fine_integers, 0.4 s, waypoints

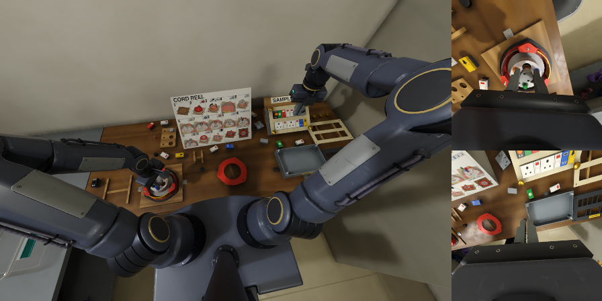R 440 -381 1117, 0 0 -100, -17 -98 0, 3. L 310 251 918, 0 0 -100, -86 51 0, 27. Base. Camera 38 -11 1587, 49 -8 -87, -16 -99 0
43953,-38077,111684,-31284,2728,14,341,30964,25137,91752,15570,-27279,19,2744,0,0,0

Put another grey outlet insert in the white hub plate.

43928,-38083,111681,-31282,2729,14,670,31002,25162,90519,15590,-27287,25,2307,2,-3,2
